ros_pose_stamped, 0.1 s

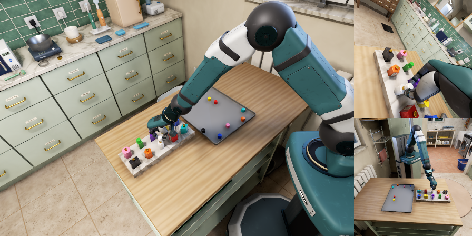R 599 -220 862, -1 -3 -100, 96 -30 0, 7, tips 15 30 124, 16 60 125, 6 45 63. Base. Camera 438 335 1550, 9 -69 -72, -100 -4 -9
pose: {position: {x: 0.5990, y: -0.2199, z: 0.8620}, orientation: {x: 0.805, y: 0.593, z: -0.014, w: 0.009}}
gripper: {position: 0.0069}
thumb: {thumb_x: 0.0153, thumb_y: 0.0304, thumb_z: 0.1242}
index: {index_x: 0.0156, index_y: 0.0595, index_z: 0.1253}
middle: {middle_x: 0.0063, middle_y: 0.0451, middle_z: 0.0626}
base: {forward: 0.0000, left: 0.0000, turn_left: 0.000}

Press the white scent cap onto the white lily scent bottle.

pose: {position: {x: 0.5991, y: -0.2191, z: 0.8619}, orientation: {x: 0.805, y: 0.593, z: -0.013, w: 0.009}}
gripper: {position: 0.0000}
thumb: {thumb_x: 0.0161, thumb_y: 0.0420, thumb_z: 0.1209}
index: {index_x: 0.0176, index_y: 0.0473, index_z: 0.1213}
middle: {middle_x: 0.0063, middle_y: 0.0451, middle_z: 0.0625}
base: {forward: 0.0001, left: 0.0000, turn_left: 0.000}
